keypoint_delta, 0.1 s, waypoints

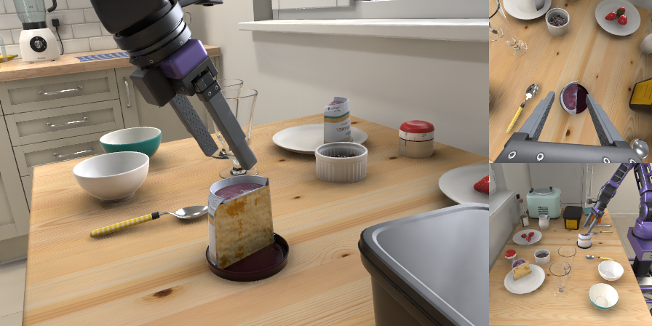R -33 156 476, 36 89 29, 63 0 -77, 62. Camera 293, -2 34 94, 100 7 0

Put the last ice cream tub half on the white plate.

R496501496499501499498501498
